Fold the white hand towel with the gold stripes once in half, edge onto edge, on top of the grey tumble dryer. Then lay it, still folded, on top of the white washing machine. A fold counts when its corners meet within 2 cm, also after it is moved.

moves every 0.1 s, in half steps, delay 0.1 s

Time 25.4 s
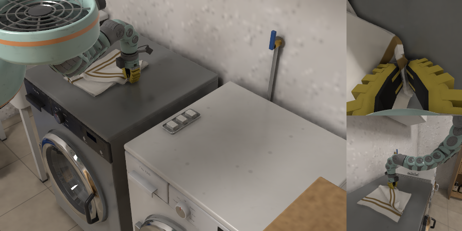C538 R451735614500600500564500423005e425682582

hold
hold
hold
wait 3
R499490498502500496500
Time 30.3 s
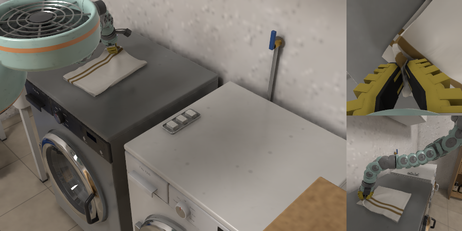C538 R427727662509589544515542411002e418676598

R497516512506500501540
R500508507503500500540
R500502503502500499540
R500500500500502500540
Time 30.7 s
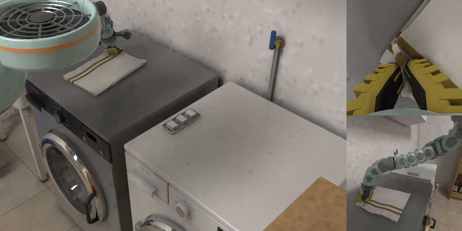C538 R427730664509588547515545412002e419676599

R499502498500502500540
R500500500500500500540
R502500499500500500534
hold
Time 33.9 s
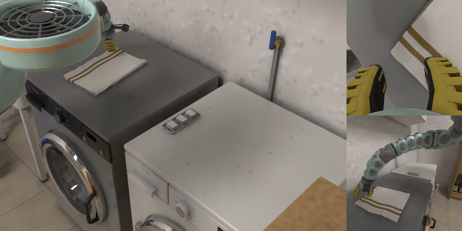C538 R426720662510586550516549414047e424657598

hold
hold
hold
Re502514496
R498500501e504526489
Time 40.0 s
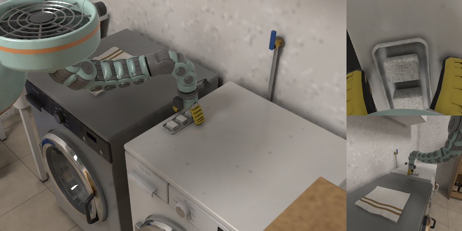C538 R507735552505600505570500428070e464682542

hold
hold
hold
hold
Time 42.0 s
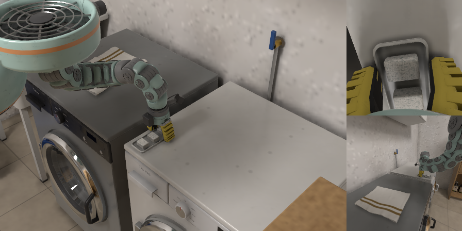C538 R483735530506600506570500429054e446688547

Re498498501
R498502497
hold
hold
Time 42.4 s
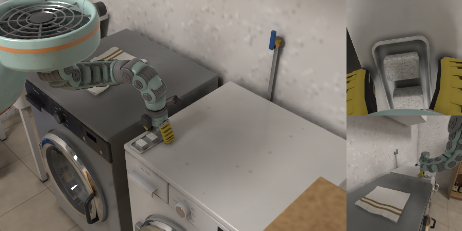C538 R482735528505600505570500428072e445687548

R500498500
R500486500
R503470500
R516460501
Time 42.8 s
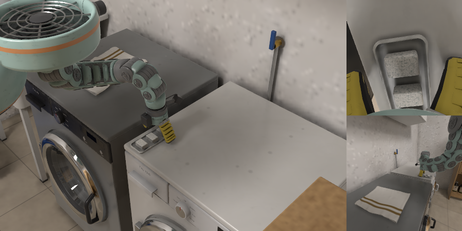C538 R482734528505600505570500428077e445687548

R526458501e526464498
R533462500e531458494
R536470500
R520484500
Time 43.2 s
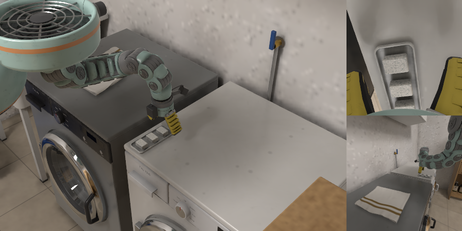C538 R488725529506600505570500428077e450680547

hold
R500500500
hold
R500500503499500498468
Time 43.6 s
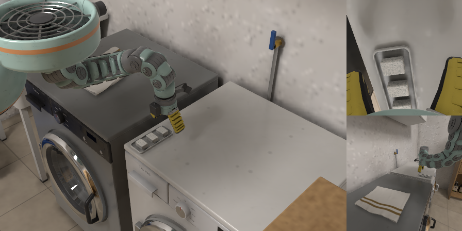C538 R489724529505600505570500428077e452679546

R492500526499498496500
R486498554501498492500e467508543
R480498579503498490500e453510557
R477496591501498489500e446512561
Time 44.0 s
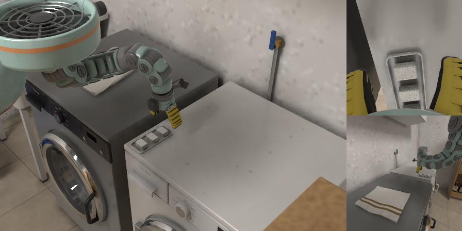C538 R487723536510599506570497429068e449679551

R474498601500496487500e436508564
R474496604500496487500e437506559
R476496607502496493500e448502550
R478494605506496498500e460498540
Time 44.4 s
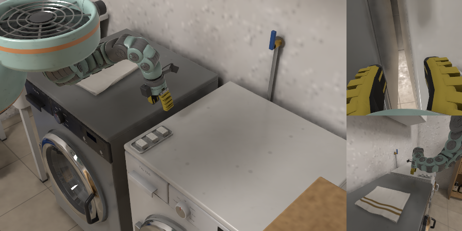C538 R482722558518598507572491431046e436681564

R476494607507496502500e471498535
R476496607505496504500e477498533
R476496607505496504500e486498531
R476494607504496505500e493492530
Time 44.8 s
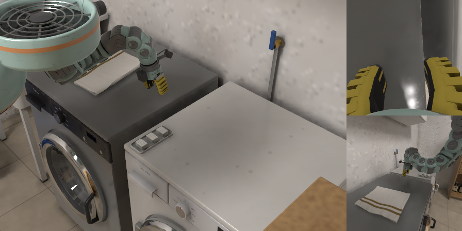C538 R477721580517598511574495432046e429681572

R476492607502496506500
R477492608500494507500
R477492608500494507500e527486525
R478492605504496505500e530488522
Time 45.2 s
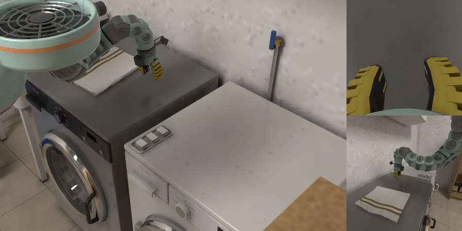C538 R471720604512599511576498435046e429678578

R475494602511498501500e520490520
R475494602518496497500e513486517
R477494598520496493500
R478494590520496493500
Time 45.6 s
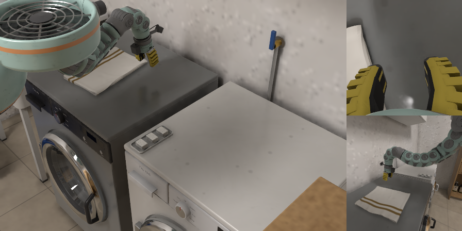C538 R466719625512598518578502437046e434675583

R483494576518496494500
R487496558514498495500
R496496531509500495500
R500498510
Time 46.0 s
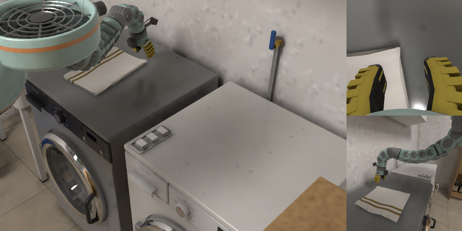C538 R462718640516595528579505439046e436672587

hold
hold
hold
hold
R500504500
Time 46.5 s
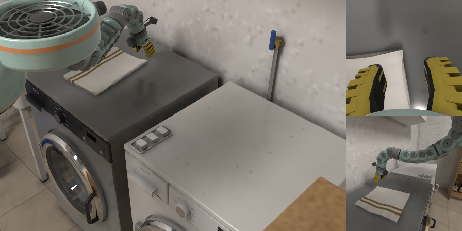C538 R463718640517594530579505439046e436672588

R500514500e502514499
R500526500e502526499
R500528500e500528500
R500514500
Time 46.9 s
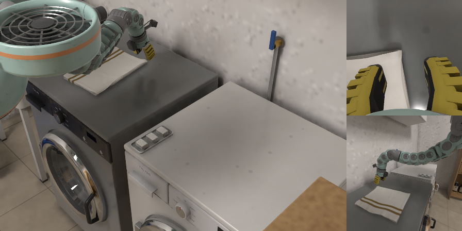C538 R463722640517594529579505439046e436675587

hold
hold
hold
R495520516501500494500
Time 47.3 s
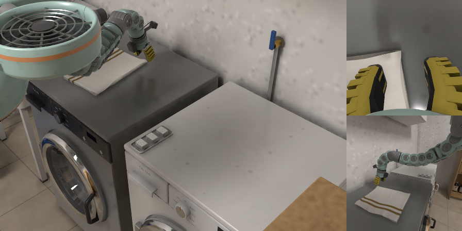C538 R463723640517594530579505439046e436677587

R489540531503502488500
R488544530503502490500
R493540518502500493500
R499528508
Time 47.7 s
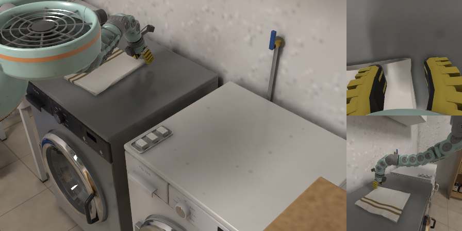C538 R461730645523592531579501438046e435679590

R498522501
R498512501
hold
hold
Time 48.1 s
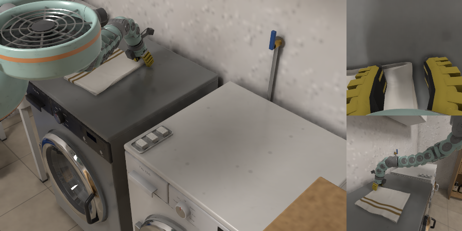C538 R461733646524592532579501439046e435680591

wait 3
R500506497
hold
R499506498499502498491
R496508501
R494506502499500498483
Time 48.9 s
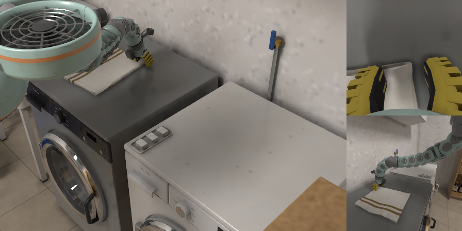C538 R461733646524592532579501438046e435681591

R494506502
R496508501497500500483
R497508500
R499508498497502500490
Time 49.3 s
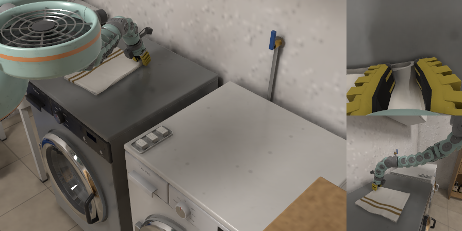C538 R459733648523592532579501439025e434680592

R497508500
R496508498499500498490
R496508498499500498491
R496508498499500498493
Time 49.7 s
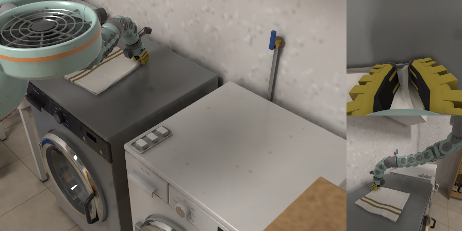C538 R458733649523592532579501439011e434680592

R494508499497502500495
R496508498
hold
R498508497
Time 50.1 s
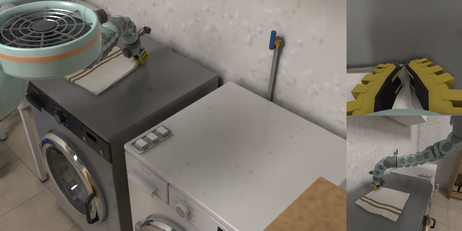C538 R458733649524592532579501438006e433679593

hold
R498508497499500498490
hold
hold
R498508497498500501500
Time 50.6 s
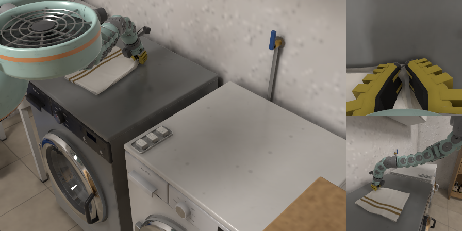C538 R458733649525592532579500438003e433680593

hold
hold
R508506491501504502500
R522504486502508503500
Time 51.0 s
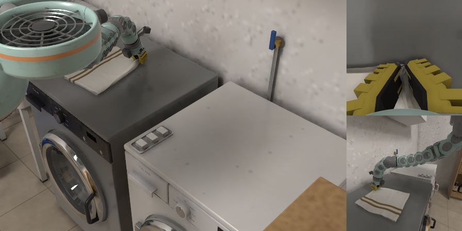C538 R458733649524592532579501438002e433679593

R534502479505512506500
R543500474506514508500
R551498471506516508500
R557494469508520507500
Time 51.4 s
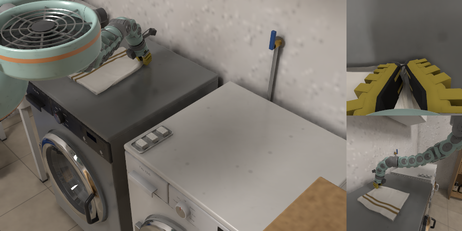C538 R463733646523592533574506433002e436682590

R566494464509522505500
R570500459506524505500
R571500458504524502500
R571498458504524499500
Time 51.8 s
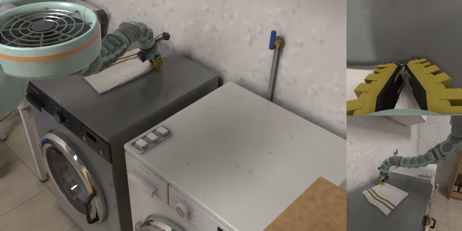C538 R476732638524591535562513423002e442684585

R570502456504524499500
R567504456504522499500
R566502454504522499500
R566500452506522498500
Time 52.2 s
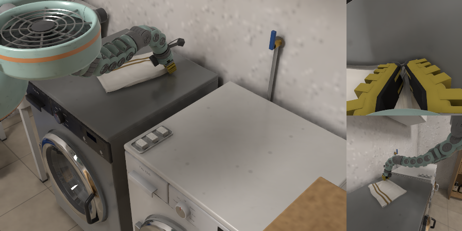C538 R490732630529590533550516415002e449685580

R566500452506520498500
R565500450505520496500
R562500450505520496500
R560500444504522499500
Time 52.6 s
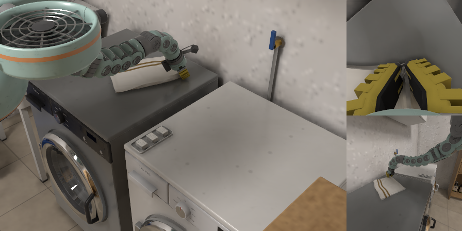C538 R505732619536588532535519408002e456686574

R555500440504522499500
R554500439504522499500
R547502433503522500500
R546500432503522500500
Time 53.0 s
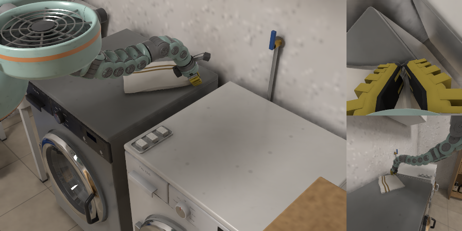C538 R517732607541586528520522405002e462686567

R543502432503522500500
R543500432503520500500
R544500433503518498500
R549502429502518493500
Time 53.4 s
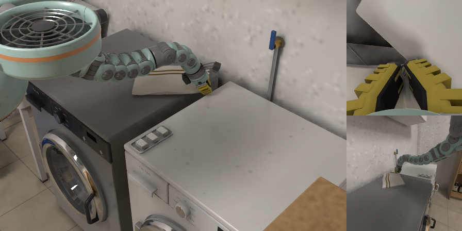C538 R526732594545586524507524403002e467686560

R546502435502516493500
R545502430502516493500
R542502430502516493500
R539502430502516493500
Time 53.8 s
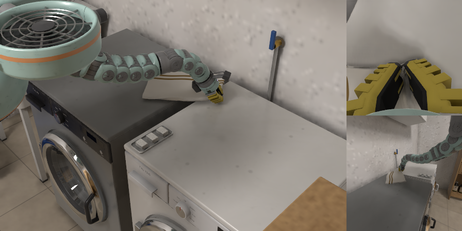C538 R537732578552583520495526404002e471686552

R537504424502518496500
R536504419502518496500
R534504416500518497500
R528504418500518497500
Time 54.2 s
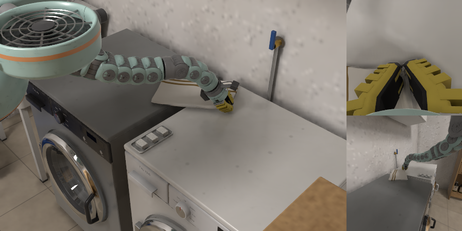C538 R544732565556581515485528405002e475684544

R524504416502518496500
R518506415502518496500
R515506415502518496500
R511506409501520494500
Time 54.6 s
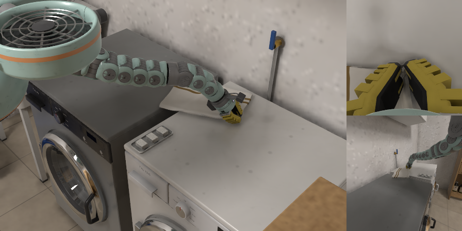C538 R550732547560580509472531409002e478682537

R509506407502520493500
R509508413502518493500
R505508411502520496500
R498508406500520497500
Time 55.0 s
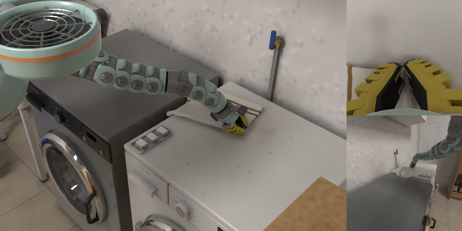C538 R552732530564577502461535415002e478683528

R491508406500520500500
R487508411502518503500e497502454
R485508408501518504500e498498451
R483508409501520504500
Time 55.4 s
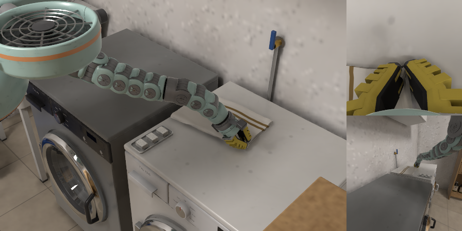C538 R552731513564577495450536422002e478683519

R484508414502520503500
R485508411504520505500e509464450
R480508405501518504500e508462441
R475508411500518503500e501476442
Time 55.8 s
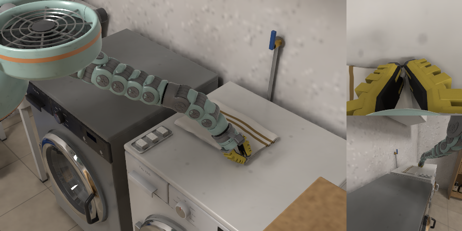C538 R549731495560579488438537431001e479679510

R471508414500518500500e484506449
R469510418500516497500e472534461
R467512417499516496500e469538466
R464514417498516497500e472524464
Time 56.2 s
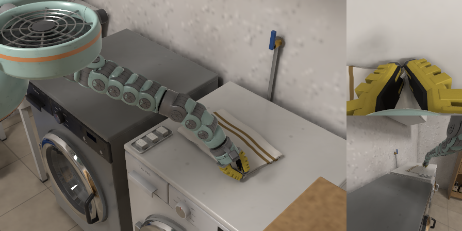C538 R545731478558579481430537440001e476679501

R465516418498516497500e479514463
R467516424498514497500e486502465
R467518427496514498500
R470518435496512498500
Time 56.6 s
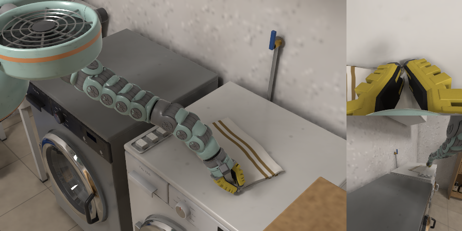C538 R540731465558577475425540448001e472683494

R473518445496508498500
R472518451496506501500
R480520467496504501500
hold
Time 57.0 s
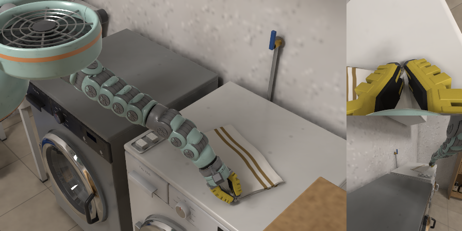C538 R537731457558576471422541452001e471682491

hold
hold
R483518485
hold
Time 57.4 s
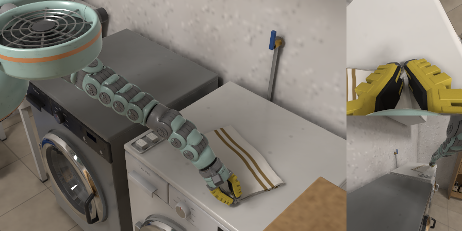C538 R537731456558575470422542453001e471681490

R485510487
R485500487498500501540
R490494490498498501540
R499488498498498501540
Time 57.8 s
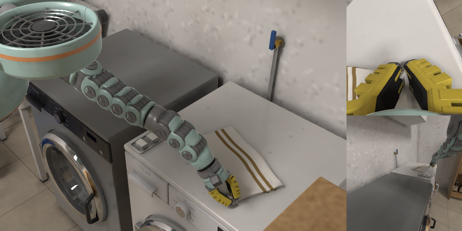C538 R535731454558576469422541453002e469683490

R502490503500498500540
R501496504500500500534
hold
hold
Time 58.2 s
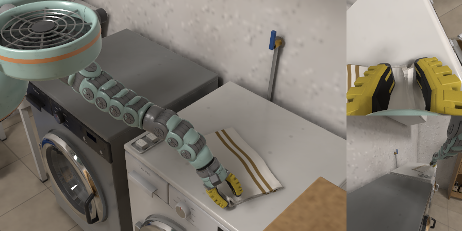C538 R535729454557576470422540453031e469683490

hold
hold
hold
R500490500e499490498
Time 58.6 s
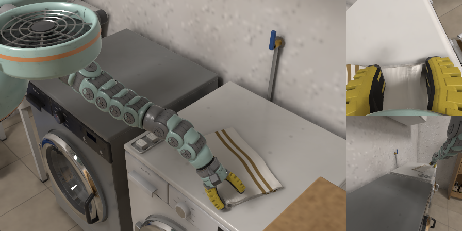C538 R535729454557576469422540453049e469683490

R500474500e499474498
R502458499e500460500
R501454502e498460501
R500456500e498460501
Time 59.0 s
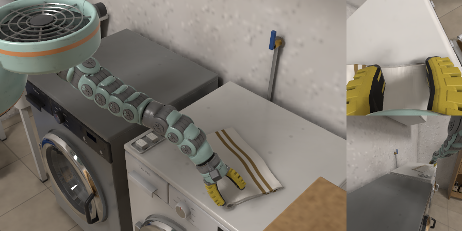C538 R535724454557576469422540453049e469679490

R499466498e500460500
Re502472499
R500496500
hold
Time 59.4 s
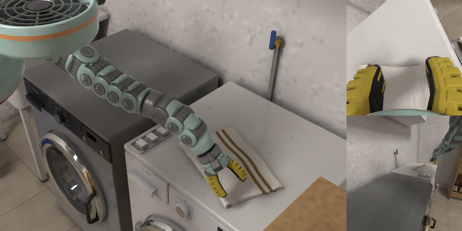C538 R535717454557576469422540453049e469671490

hold
hold
R495500509498492504529
R486502518496484511500
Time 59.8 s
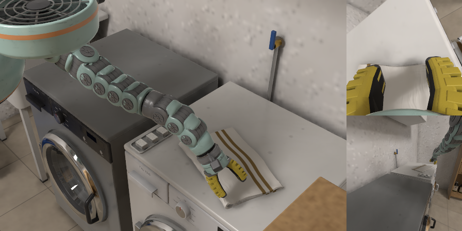C538 R535717454557576469422540453049e469671490

R479502526495478516500
R478500530495474519500
R476502531496472521500
R474504532494472522500
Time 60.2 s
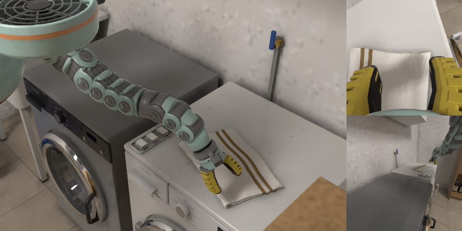C538 R531717459553581475426530440059e466675491

R474502532493472523500
R474502535493470523500
R474504535495470524500
R473502534494470522500
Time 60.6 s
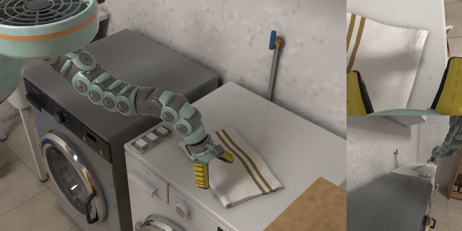C538 R525718466544588481436515425079e464676494

R471502538496468521500
R467504543496468518500
R466504544495466516500
R463506546497466515500
